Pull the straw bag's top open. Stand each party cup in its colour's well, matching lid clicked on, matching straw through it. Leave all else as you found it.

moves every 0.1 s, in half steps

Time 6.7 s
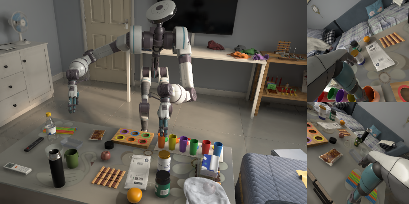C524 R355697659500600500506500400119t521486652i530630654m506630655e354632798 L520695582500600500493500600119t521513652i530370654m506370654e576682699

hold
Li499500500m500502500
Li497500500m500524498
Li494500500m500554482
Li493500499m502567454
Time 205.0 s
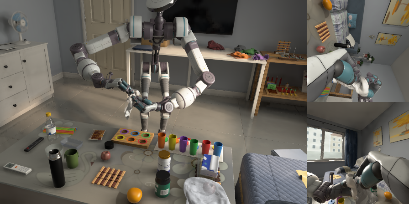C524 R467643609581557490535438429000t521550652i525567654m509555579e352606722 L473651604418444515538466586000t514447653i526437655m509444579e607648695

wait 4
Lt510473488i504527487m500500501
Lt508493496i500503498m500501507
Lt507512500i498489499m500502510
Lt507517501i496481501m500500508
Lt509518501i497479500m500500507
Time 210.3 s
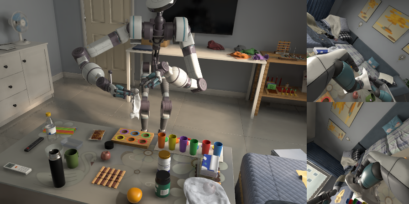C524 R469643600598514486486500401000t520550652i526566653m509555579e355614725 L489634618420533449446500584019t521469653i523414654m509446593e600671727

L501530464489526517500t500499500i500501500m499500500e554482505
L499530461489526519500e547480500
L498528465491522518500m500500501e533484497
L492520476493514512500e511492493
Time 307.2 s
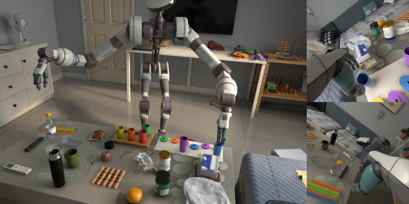C524 R305652646500600493481493402026t521525653i522590654m509554593e360635768 L612702571500600500521500598068t521486653i530398655m506398654e639632707

L498514499
L497528497t500497500i500501500m500501500
L497546497t500498500i500500499m499500500
L499552497t501495500i500503500m500501500
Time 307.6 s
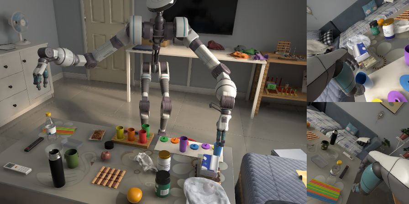C524 R305652646500600493481493402026t521525653i522590654m509554593e360635768 L612708570500600500521500598066t521485653i530399655m506398654e637634706

L500548500t500499500i500501500
L500532500t500499500
L499516502t500496500i500503500m500502500
Lt500499500i500501500m500501500
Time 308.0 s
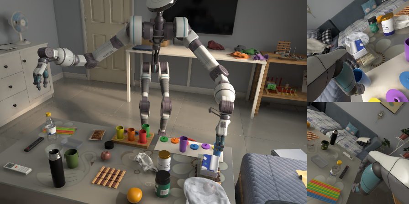C524 R305652646500600493481493402026t521525653i522590654m509554593e360635768 L612715571500600500521500598062t521482653i530400655m506399654e634637705

hold
Lt500496500i500503500m500502500
Lt500498500m500503500
Lt500496500i500505500m500505500
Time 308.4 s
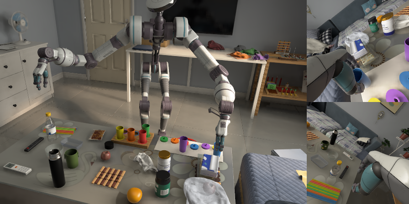C524 R305652646500600493481493402026t521525653i522590654m509554593e360635768 L612715571500600500521500598055t522479653i530404655m506402654e634637706

Lt500497500i500505500m500505500
Lt500497500i500505500m500504500
Lt500497500i500505500m500504500
Lt500501500i500505500m500504500
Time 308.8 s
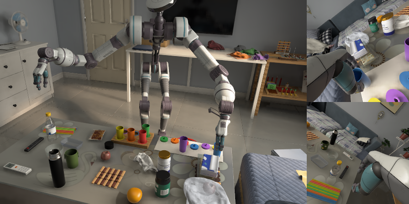C524 R305652646500600493481493402026t521525653i522590654m509554593e360635768 L612715571500600500521500598048t522477653i530409655m506408654e634637706

Li500499500m500504500
Li500499500m500504500
Lm500504500
Lt500498500i500502500m500499500
Lt500494500i500504500m499500500
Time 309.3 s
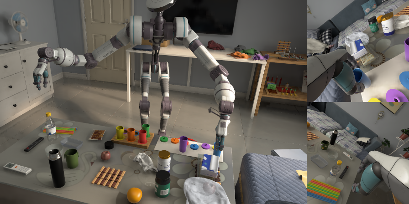C524 R305652646500600493481493402026t521525653i522590654m509554593e360635768 L612715571500600500521500598048t522479653i530409655m506411654e634637706

Lt500490499i500506499m500501500
Lt500490499i500506499m500503499
Lt500490499i500508499m500505499
hold
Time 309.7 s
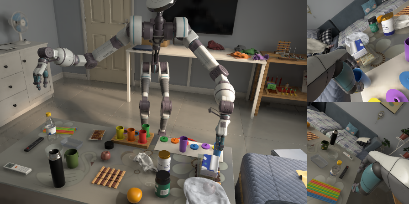C524 R305652646500600493481493402026t521525653i522590654m509554593e360635768 L612715571500600500521500598045t521476653i530411655m506411654e634637706

hold
hold
L500488500
L500472500
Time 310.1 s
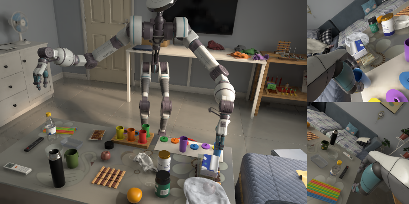C524 R305652646500600493481493402026t521525653i522590654m509554593e360635768 L612714571500600500521500598045t521477653i530412655m506412654e635636706

L503446499
L500426500e529472502
L493408502
L486404508
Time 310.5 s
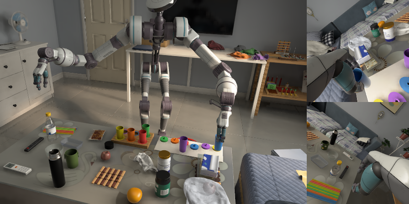C524 R305652646500600493481493402026t521525653i522590654m509554593e360635768 L611697571500600499521501598045t521477653i530412655m506412654e640632707

L469414514502504501500
L449434522502508501500
L427462530502512501500
L413480538500516500500
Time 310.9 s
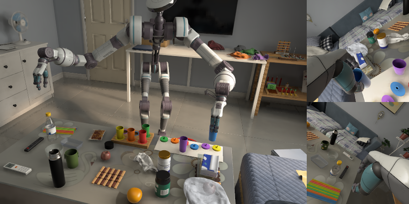C524 R305652646500600493481493402026t521525653i522590654m509554593e360635768 L599685576500600500528500596045t521477653i530412655m506412654e644629708

L401494542500518500500e498508506
L397498543502520501500e493508502
L397500543501520503500e488512498
L397500543501520503500
